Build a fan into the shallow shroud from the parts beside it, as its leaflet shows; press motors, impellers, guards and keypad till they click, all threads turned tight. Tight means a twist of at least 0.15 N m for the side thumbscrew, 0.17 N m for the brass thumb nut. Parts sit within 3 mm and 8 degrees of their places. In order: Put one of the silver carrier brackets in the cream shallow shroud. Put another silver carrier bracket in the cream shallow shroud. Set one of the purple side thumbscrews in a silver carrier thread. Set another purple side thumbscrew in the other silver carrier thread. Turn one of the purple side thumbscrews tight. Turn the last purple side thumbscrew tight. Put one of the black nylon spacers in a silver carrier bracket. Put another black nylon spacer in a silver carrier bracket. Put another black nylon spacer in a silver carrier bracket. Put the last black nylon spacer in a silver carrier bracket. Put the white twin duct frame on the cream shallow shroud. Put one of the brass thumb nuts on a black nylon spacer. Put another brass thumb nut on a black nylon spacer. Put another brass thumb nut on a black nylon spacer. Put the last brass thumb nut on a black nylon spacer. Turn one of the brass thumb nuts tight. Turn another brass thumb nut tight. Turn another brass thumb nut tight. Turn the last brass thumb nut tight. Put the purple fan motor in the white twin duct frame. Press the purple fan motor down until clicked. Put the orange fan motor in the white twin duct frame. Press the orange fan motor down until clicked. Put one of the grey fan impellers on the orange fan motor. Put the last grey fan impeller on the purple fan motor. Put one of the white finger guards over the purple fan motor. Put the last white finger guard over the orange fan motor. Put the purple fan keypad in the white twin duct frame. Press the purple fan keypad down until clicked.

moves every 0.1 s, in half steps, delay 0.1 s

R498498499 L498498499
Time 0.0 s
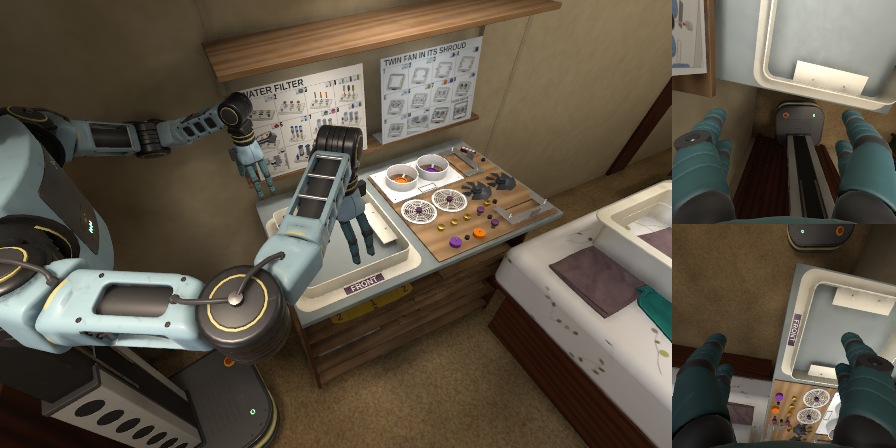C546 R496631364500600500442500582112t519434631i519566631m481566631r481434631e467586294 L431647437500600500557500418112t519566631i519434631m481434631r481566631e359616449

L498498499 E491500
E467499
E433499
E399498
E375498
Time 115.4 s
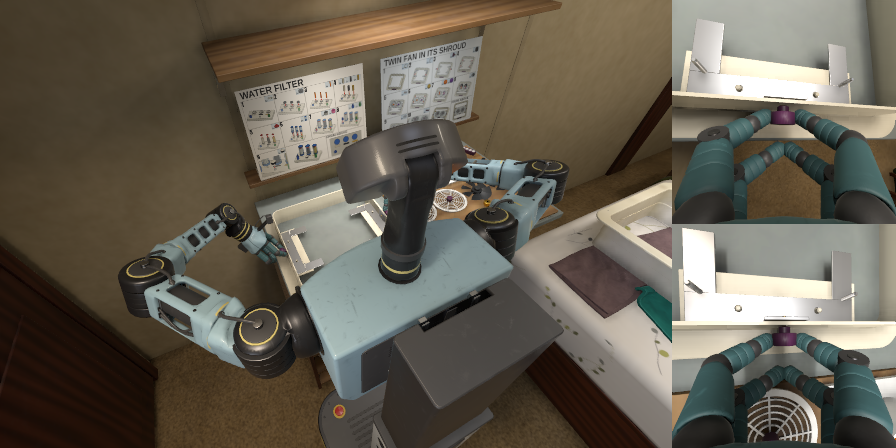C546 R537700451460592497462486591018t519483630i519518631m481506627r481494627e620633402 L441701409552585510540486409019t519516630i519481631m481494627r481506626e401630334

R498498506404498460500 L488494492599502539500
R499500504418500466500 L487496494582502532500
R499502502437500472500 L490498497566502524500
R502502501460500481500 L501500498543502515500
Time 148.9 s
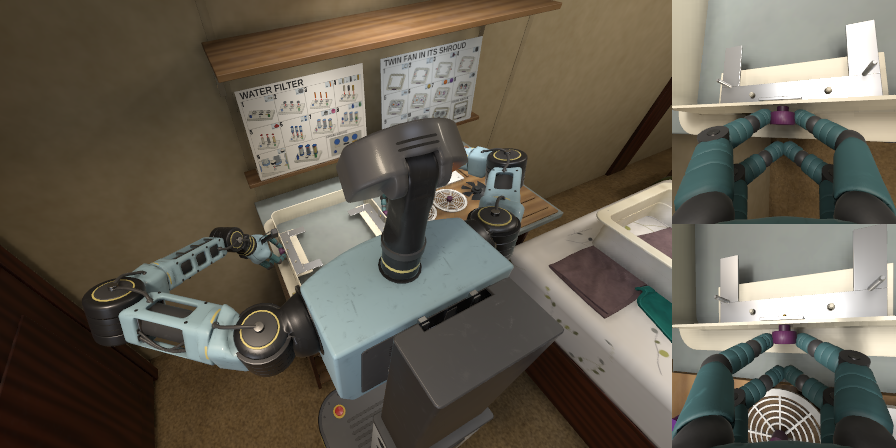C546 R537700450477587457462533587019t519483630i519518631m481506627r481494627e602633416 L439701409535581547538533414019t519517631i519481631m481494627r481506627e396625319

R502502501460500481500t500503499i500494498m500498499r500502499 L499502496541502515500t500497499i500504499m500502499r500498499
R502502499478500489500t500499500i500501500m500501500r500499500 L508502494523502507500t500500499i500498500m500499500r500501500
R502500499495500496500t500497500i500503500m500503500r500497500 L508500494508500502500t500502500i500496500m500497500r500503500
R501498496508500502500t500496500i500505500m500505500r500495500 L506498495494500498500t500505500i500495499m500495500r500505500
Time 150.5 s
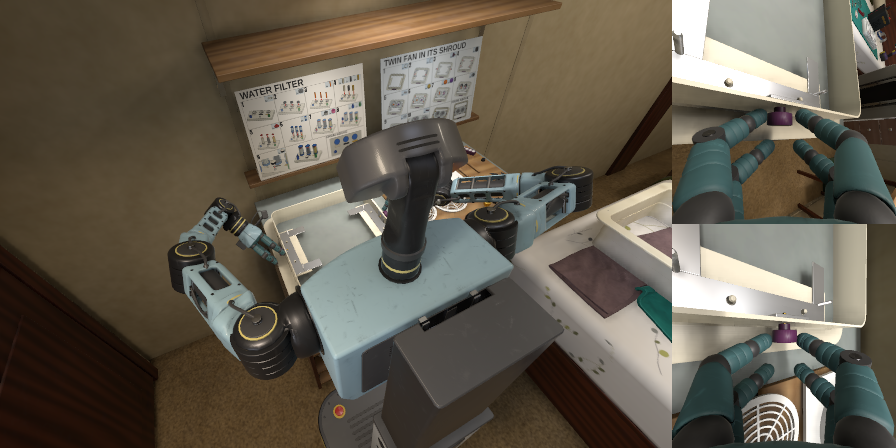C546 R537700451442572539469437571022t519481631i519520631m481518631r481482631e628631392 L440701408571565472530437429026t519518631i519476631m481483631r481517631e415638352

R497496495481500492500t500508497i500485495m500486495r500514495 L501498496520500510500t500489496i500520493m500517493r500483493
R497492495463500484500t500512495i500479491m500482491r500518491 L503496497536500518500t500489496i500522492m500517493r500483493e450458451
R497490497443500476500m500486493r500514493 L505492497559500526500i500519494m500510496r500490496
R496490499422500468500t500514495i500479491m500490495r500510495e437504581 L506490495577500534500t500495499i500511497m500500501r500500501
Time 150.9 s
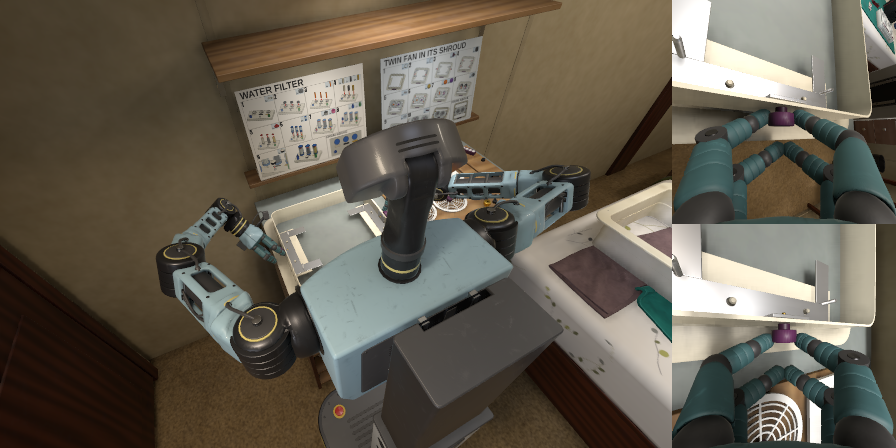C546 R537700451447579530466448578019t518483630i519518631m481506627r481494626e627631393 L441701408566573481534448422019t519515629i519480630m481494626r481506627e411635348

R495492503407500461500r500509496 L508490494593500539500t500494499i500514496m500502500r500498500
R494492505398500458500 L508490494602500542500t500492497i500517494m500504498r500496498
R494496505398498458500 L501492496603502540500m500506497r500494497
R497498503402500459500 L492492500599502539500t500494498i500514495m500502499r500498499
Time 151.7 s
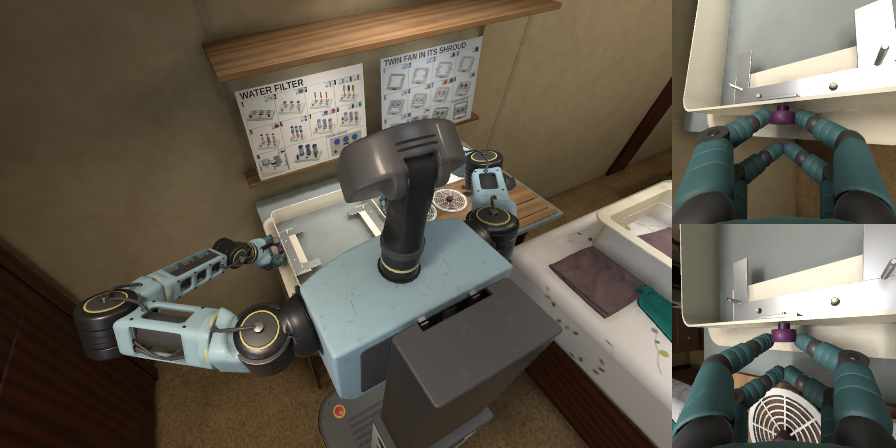C546 R537700451484579442465551579018t519483630i519518630m481506627r481494627e590637421 L439701410531573561535551421019t519516631i519481631m481494627r481506627e395626314

L511502493t500492497i500512496m500502499r500498499
R505500497497500497500 Lt500493497i500510496m500501499r500499499
Lt500496499i500506498m500497501r500503501
R503500499 Lt500497499i500503499m500495502r500505502
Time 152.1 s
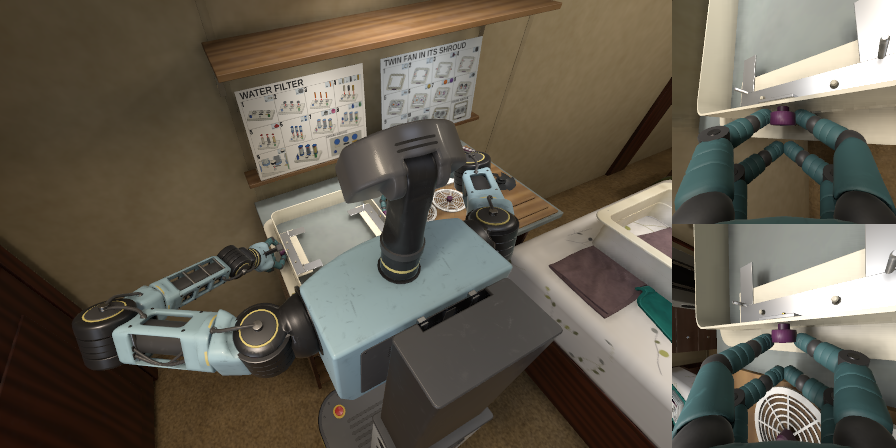C546 R537700450487576436467557575018t518483630i519518630m481506627r481494627e584638422 L440701409529570566532557425020t519517631i519481631m481493628r481507628e395629311

Lt500495498i500505498m500497501r500503501
Lt500494498i500506498m500499500r500501500
Lt500493497i500507497m500502499r500498499
R499498496504500501500t500507498i500489497m500495498r500505498 L501496498t500497499i500504499m500501500r500499500
R495498494508500502500t500501500i500501500m500501500r500501500 L497494495495498496500t500501500i500499500m500499500r500501500
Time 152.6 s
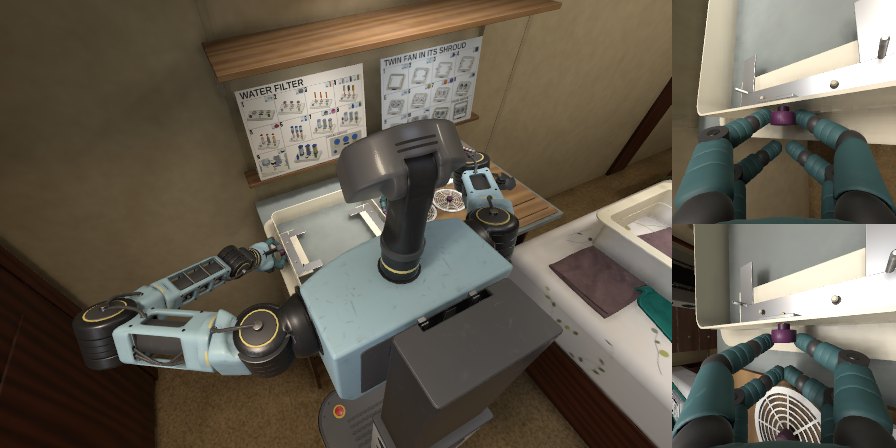C546 R537700451487576436467558575018t518483630i519518630m481506627r481494627e583638422 L440701409529570565532557425020t519517630i519481631m481491628r481509628e395629311

R494496494520500508500t500498500i500502500m500502500r500498500 L497492495481498492500t500502500i500498500m500497500r500503500e500486515
R494492492537500516500t500496500i500504500m500504500r500496500 L504490495461498484500t500504500i500495500m500495501r500505501
R497490491565500526500t500496500i500504500m500504500r500495500 L507490498435500474500t500504500i500495500m500495501r500505501
R499490489593500539500m500503500 L511494499407500461500i500498500
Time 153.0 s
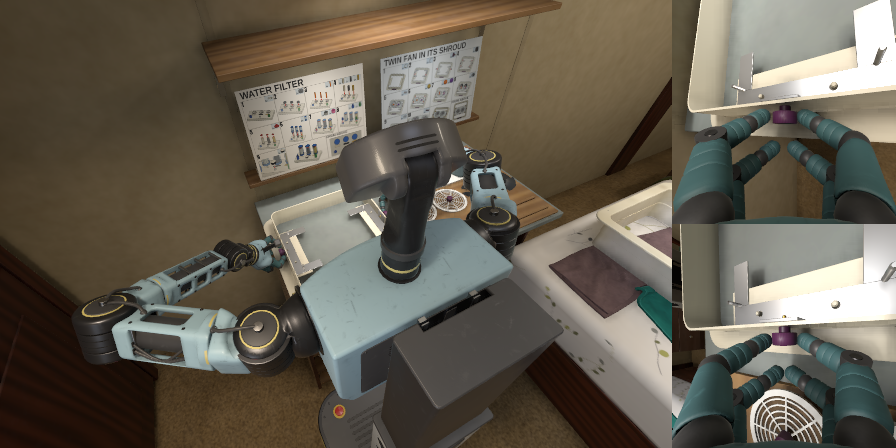C546 R536700450483583447464545582025t518480631i519521631m481509627r481491627e589636421 L439701409532576556536545418027t519521631i519478631m481488629r481512629e395627312

R502492488612500549500t500499500i500501500m500505501r500495501 L511496499388500451500t500501500m500493501r500507501
R504494487623500555500i500499500m500508502r500492502 L506496500377500443500m500493501r500507501
R504496489616500552500t500499500i500499500m500509503r500491503 L502498499385500446500m500493501r500507501
R502500492597498545500m500508503r500492503 L498500499403500454500m500495501
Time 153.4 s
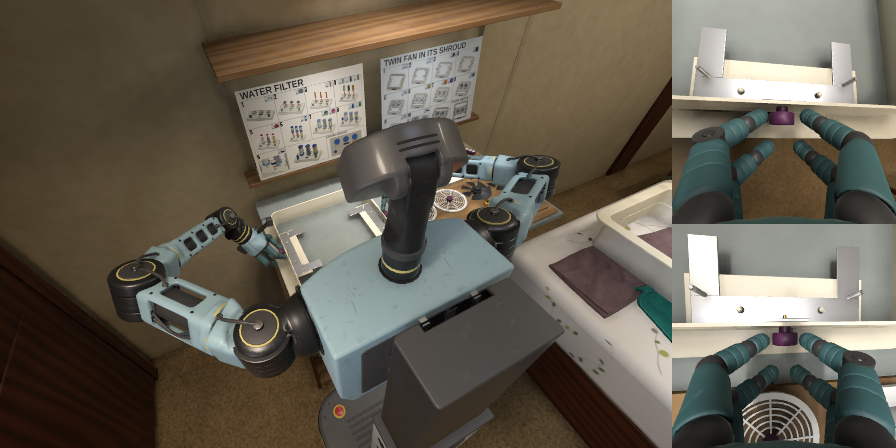C546 R536700450459591505462477590029t518478631i519523631m481515628r481485628e616632406 L440701408555584503540477411031t519523631i519476631m481481630r481519630e400627331

R502502494572496533500t500504500i500495500m500500502r500500502 L499504498428500467500t500496500i500505500m500503501r500497501
R501502496544496522500 L499506497456500480500m500503501r500497501
R501500496522498511500t500504500i500495500 Lt500496500i500505500m500504500
R501498496505500504500i500497499 L500502494494500500500t500500501i500501500m500501500
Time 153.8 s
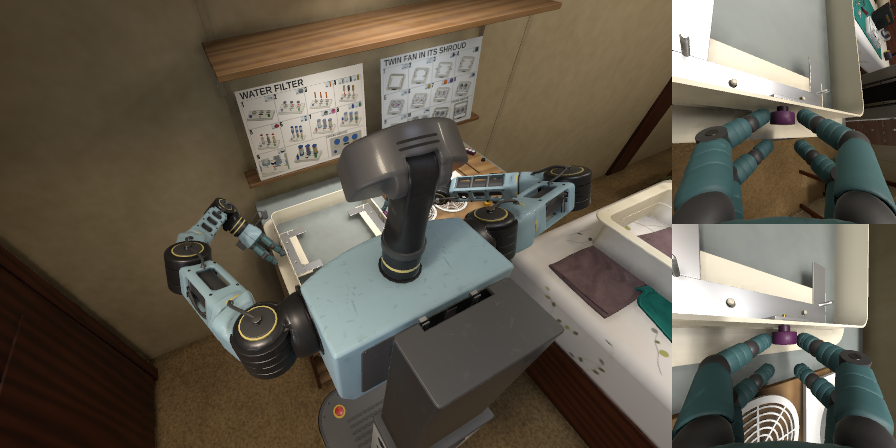C546 R536700451443573538468438572023t518481631i519520631m481518631r481482631e627631393 L440701408570566473531438428024t519520631i519479631m481481631r481519631e413637350

R499496496491500495500t500506498i500489496m500491497r500509497 L500500494510500507500t500497499i500506498m500505498r500495498
R497494495474500488500t500511496i500481492m500484493r500516493 L501496496527500513500t500492497i500514495m500513495r500487495
R496492499452500479500t500513495i500479491m500482492r500518492 L503496497548500521500t500487494i500521491m500520491r500480491e440452436
R496492499431500472500t500514495i500479492m500486494r500514494e449506570 L505492497568500529500t500489495m500515493r500484493
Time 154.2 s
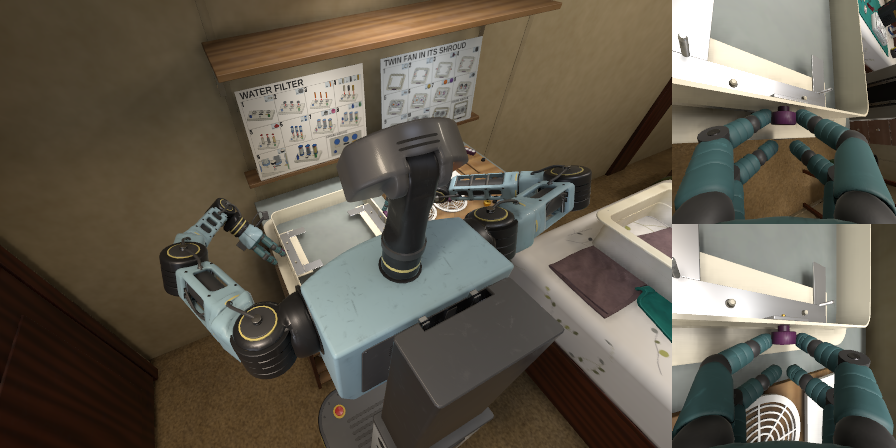C546 R536700451445577533467444576019t518482630i519518630m481507627r481493627e627631393 L440701407567571478533445424020t519517630i519482631m481489628r481511628e412636349

R496490501413500465500m500491496r500509496 L506490495585500537500t500488496i500521492m500510496r500490496
R495492503402500459500 L508490494598500541500
R496494505396500456500 L504490495602500542500i500521491
R496498505398500458500 L497494497602502542500e464482384
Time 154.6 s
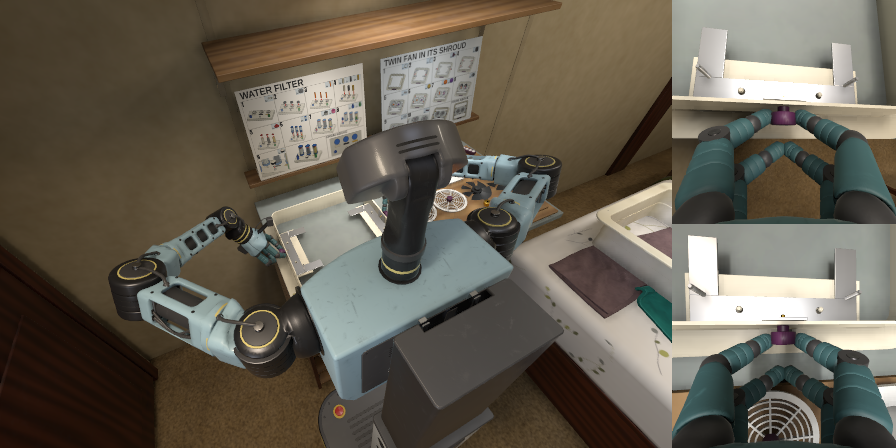C546 R537700450464593490460495592019t518482630i519517630m481506627r481494627e617632406 L440701408548586517541495409019t519517630i519482631m481494627r481506627e400627331

R499500504411500462500 L492496498589502536500
R499502502428500469500 L492498498575502527500e484516428
R501502502450500478500t500507497i500489496m500496498r500504498 L497500497553502518500t500493498i500511496m500504498r500496498
R502500501469500486500t499500500i500499500m500499500r500499500 L504502495532502512500t500499500i500499500m500500499r500500499
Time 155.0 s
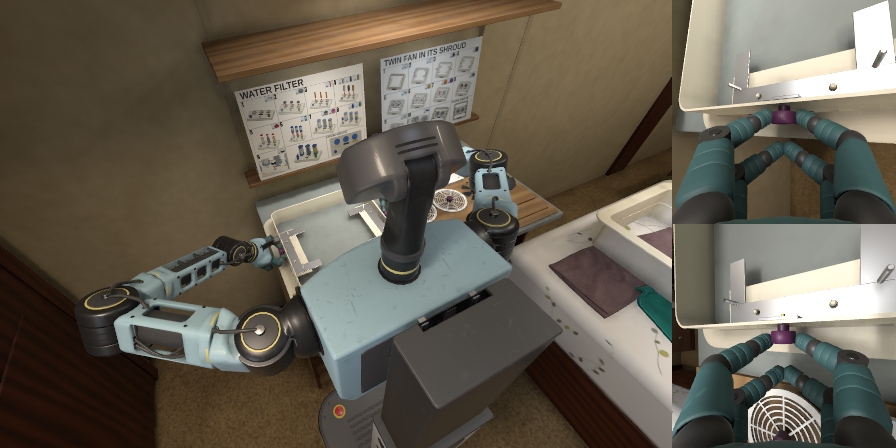C546 R537700450483581444465548580019t518482631i519517631m481506627r481494627e593636420 L439701410531575558535548420019t519517630i519483631m481494627r481506627e395625315

Rt500498500i500502500m500502500r500498500 L506500494t500502500i500497500m500498500r500502500
R501498496501500498500t500496500i500504500m500504500r500496500 L506498494502500501500t500504499i500496499m500496500r500504500
R500496494519500506500t500496500i500504500m500504500 L505496497483500493500i500497500m500496501
R498494493539500516500t500498500r500497500 L507492498463498484500t500502500r500503500
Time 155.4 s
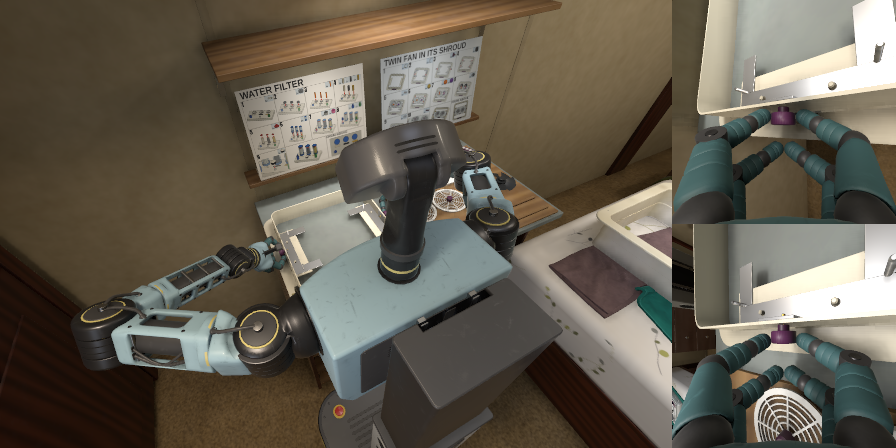C546 R537700450486577438467556576025t518479631i519520631m481509627r481491627e584638422 L440701409529571564533556424026t519520630i519479631m481491627r481509627e395628310

R500490492565500526500i500501500m500508502r500492502 L506494500435498474500i500499500m500492502r500509502
R499490489593500539500i500501500m500510503r500490503 L508494500407500461500t500501501m500490503r500510503
R502492488613500547500m500510503r500490503 L508496500386500450500m500490503r500510503
R502494488624500553500m500507502r500493502 L508496500377500443500m500493502
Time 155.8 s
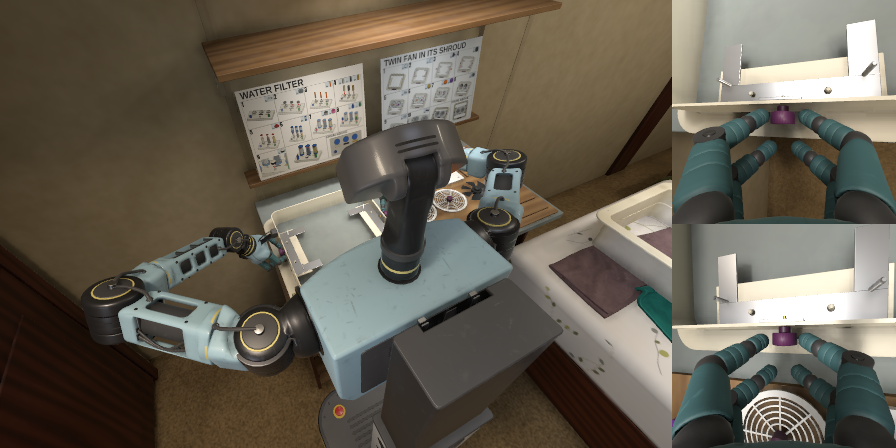C546 R536700450473592472461517591029t518477631i519522631m481517629r481483629e602634416 L440701409541585534540517410029t519522631i519477631m481483629r481517629e396624319

R504496489616498552500 L504496499385500446500r500504501
R505500491599498545500t500499500m500503501r500497501 L501502498403500454500
R504502495571498534500t500504501i500495500m500497501r500503501 L499504498428500467500t500495500i500499500m500504500r500497500
R501502496544498522500t500504500 L499506496456500480500r500497500
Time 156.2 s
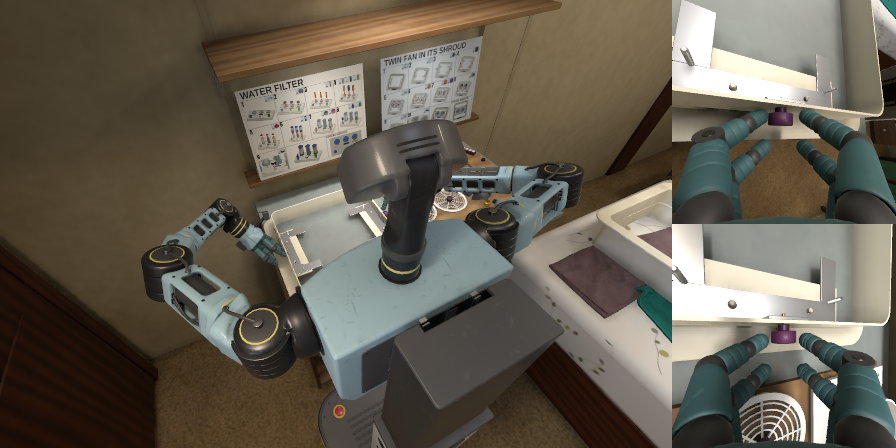C546 R537700451448580529466449579029t518477631i519523631m481522631r481478631e625632397 L440700408566573482535449421030t519522631i519477631m481478631r481522630e407632343

R499502496521498513500t500505500i500495500m500495500r500505500 L499504496t500495500r500497500
R499500496505498504500t500502499i500498499m500497499r500502499 L499502496494500498500t500497500m500503500r500497500
R499498496490500497500t500506498i500490497m500491497r500509497 L499500496510500507500t500499500i500501500m500501500r500500501
R497494495474500488500t500511496i500482493m500484494r500516494 L501498496526500512500t500496499i500508499m500506499r500494499
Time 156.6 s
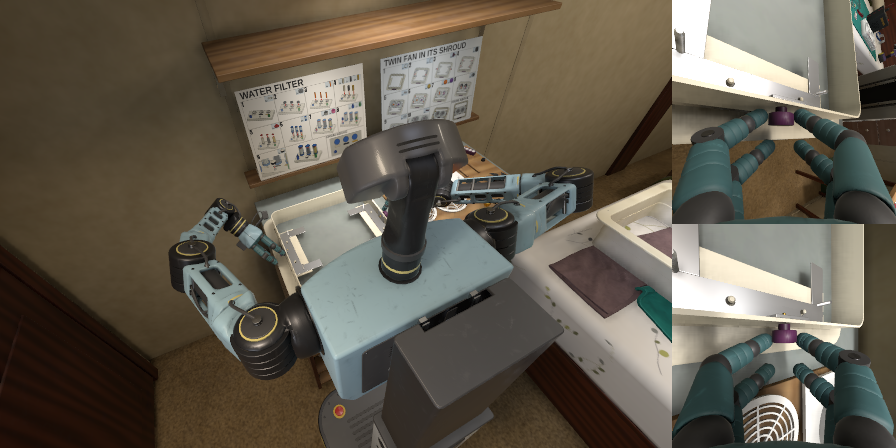C546 R536700451442572539469437571022t518481631i519520631m481517631r481482631e628631392 L440701407570566473531437429025t519517631i519476631m481483631r481518630e414637352

R497492497452500479500t500513495i500479491m500482492r500518492 L503496497548500521500t500491497i500515496m500513496r500487496e441448434
R496490499432500471500 L505492497568500529500t500486494i500522492m500520491r500480491
R496490501413500465500t500514495i500478491m500491496r500509496e423498593 L508490496587500537500r500485493
R495492503402500459500e391502611 L508490494598500543500i500521492m500510495
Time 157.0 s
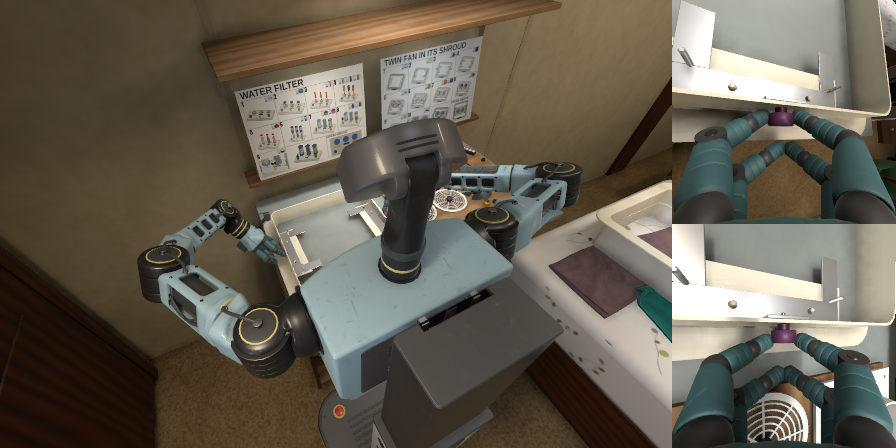C546 R537700451453587516463464586019t518482630i519518631m481506626r481494626e624631397 L441701408560580493538464415019t519514630i519479631m481495627r481507627e406630342

R496492505398498458500 L506490495602500542500t500489496m500508497r500492497
R496496505400498457500 L499492498601502539500m500508496
R498498506411500462500 L494494498590502534500m500508496e475508404
R499502504428500469500 L492498500575502527500i500519493m500507497r500493497
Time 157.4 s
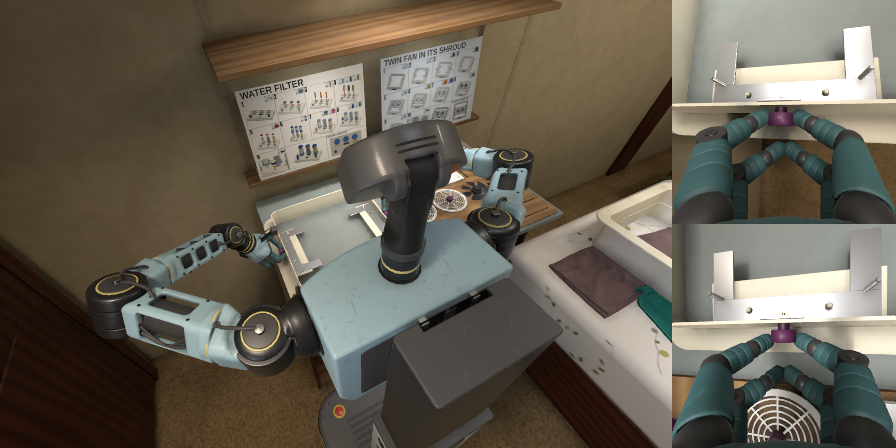C546 R537700451475589462461526588019t518483630i519518631m481506627r481494627e605633414 L440701409538583541539526412019t519514630i519480631m481495627r481507627e397624322

R501502502448500478500 L497500497555502519500t500490497i500516495m500505498r500495498
R504502499469500486500 L504502493534502512500t500491497i500514495m500503499r500497499
R504500499486500491500 L509502492t500493498i500511496m500501500r500499500
R505500497495500496500 Lt500494498i500508497m500498501r500502501
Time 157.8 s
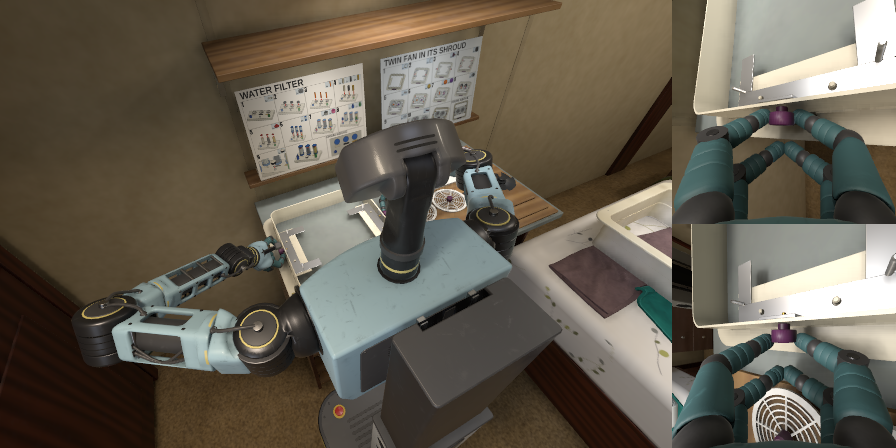C546 R537700451486576437466556576019t518483630i519518631m481506627r481494627e585637422 L439701409529570565533556424019t519515631i519480631m481494628r481507628e395628311

L505498497502500501500t500495499i500506498m500497501r500504501
L503498499t500496499i500504499m500496502r500505502
R503498499 Lt500499500i500501500m500493503r500508503
Lm500494502r500506502
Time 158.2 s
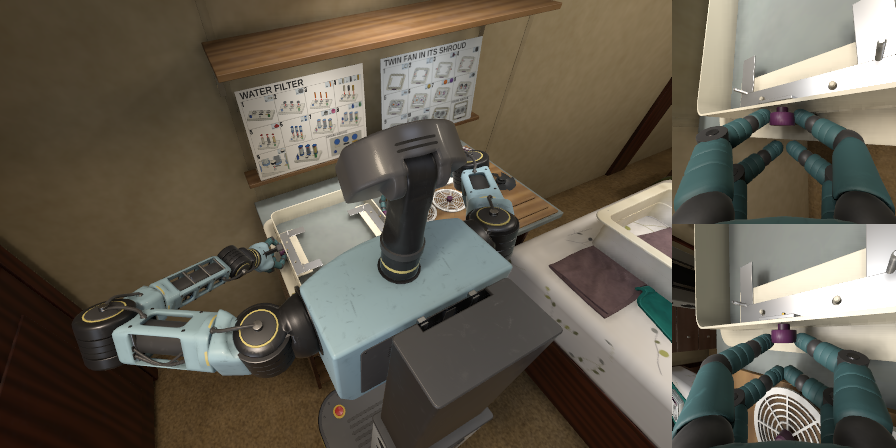C546 R537700451487576436467557575019t518483630i519518631m481506627r481494627e583638422 L440701409529570566533557425021t519516631i519480631m481491629r481511629e395629310

hold
hold
R499498497504500501500t500507498i500489496m500496498r500504498 L499498497496500499500t500499500i500501500m500500499r500500499
R495496496511500504500t500501500i500501500m500501500r500501500 L495496496491498495500t500499500i500501500m500501500r500499500
R494494494530500511500t500498500i500502500m500502500r500498500 L499492497472498489500t500502500i500498500m500499500r500501500
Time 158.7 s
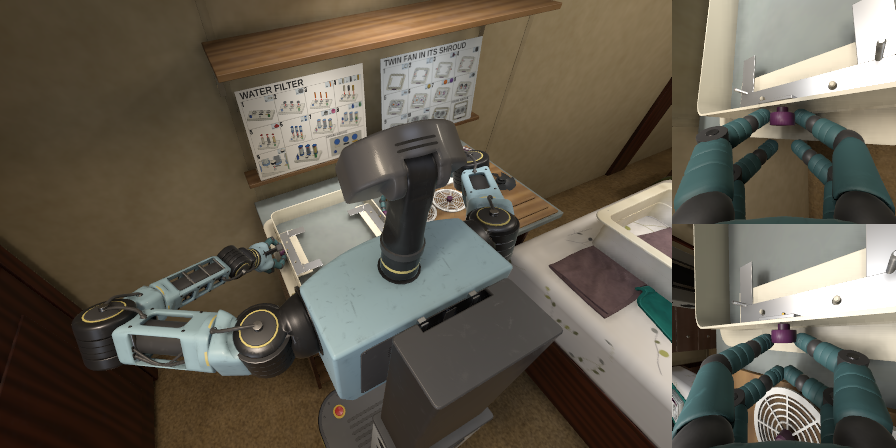C546 R537700451487576437467557575019t518483630i519518631m481506627r481494627e583637422 L440701409529570565533557425022t519517632i519479631m481486631r481516631e395629311

R494490492550500522500t500496500i500504500m500504500r500496500 L504490499450498480500t500504500i500495500m500496501r500504501e507484546
R495490488579500535500t500495500i500504500m500504500r500495500 L506492500420500467500t500507499i500494500m500492500r500507500
R500490487604500544500t500498500 L511494499395500453500i500499500m500492500r500506500
R502494486618500551500t500499500i500501500m500508502r500492502 L509496499381500445500t500503499m500494500r500504500
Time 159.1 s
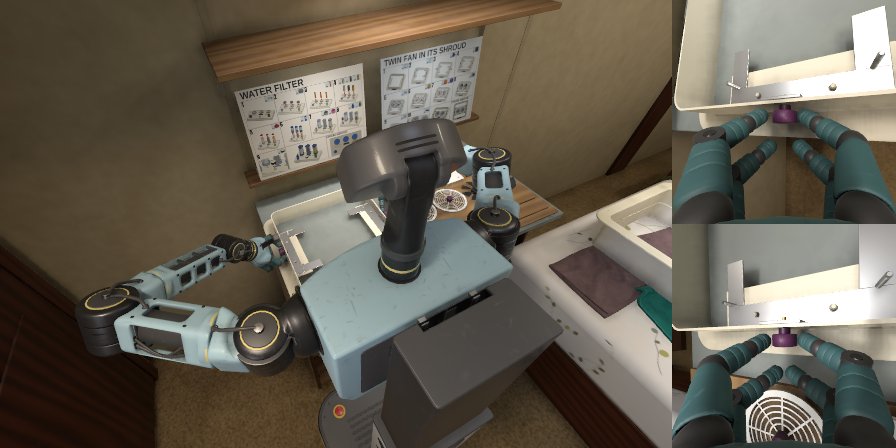C546 R536700450479588457462533587027t518479631i519522631m481510627r481490627e597633418 L439701409535581547538533414030t519522632i519475631m481483631r481519631e396626317

R504494487621500554500m500510503r500491503 L506494500379500444500t500500499
R503498490606498549500t500499500m500509503r500491503 L501498498394500451500t500499500
R504502493586498539500t500504500i500495500m500501502r500499502 L498502499416500461500t500496500i500506499m500504500r500496500
R504504495556498528500 L497506497443500474500t500496500
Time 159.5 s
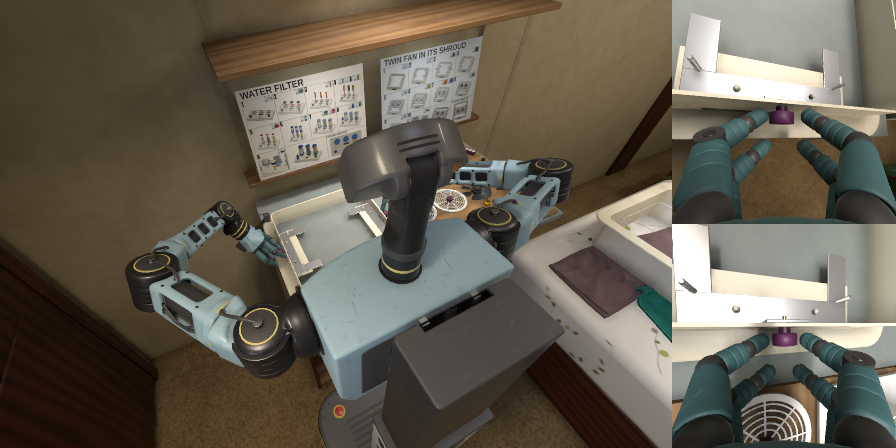C546 R536700451452586519464461585030t518478631i519523631m481518630r481482630e623631399 L440700408561578491537461416032t519524631i519476631m481478631r481522631e405631340

R501504496533498516500i500495500m500497501r500503501 L499506496467500486500t500495500i500506500m500504500r500496500
R499500496512498508500t501500500i500498499m500499500r500500501 L500504494487500496500t500496500i500499500m500504500r500496500
R499498496498498499500t500505499i500491497m500492498r500507498 L500500494501500503500t500501500i500501500m500501500r500499500
R499496496481500492500t500510497i500483494m500485494r500515494 L501498496520500510500t500497499i500508498m500506498r500494498
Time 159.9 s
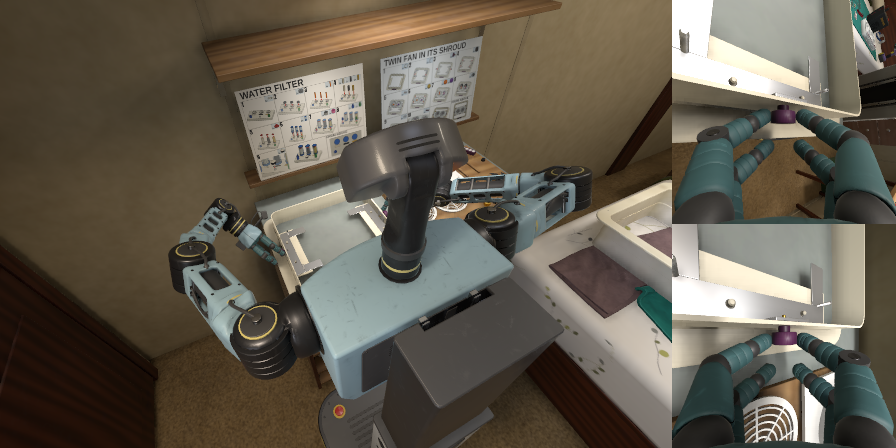C546 R536700451442572539469437571022t518481631i519520631m481517631r481483631e628631392 L440701407571565472531437429023t519519631i519480631m481482631r481518631e414638352

R497492495464500482500t500513495i500479491m500481491r500519491 L501496496536500518500t500492497i500516494m500513495r500487495e449458447
R497492497441500474500m500487493r500514493 L505494497559500526500t500487495i500522491m500519492r500481492
R496490499422500468500t500514495i500478491m500490495r500510495e435502582 L506490495575500534500m500514493r500486493
R496490501407500461500 L508490496593500539500t500488496i500522491m500510496r500490496
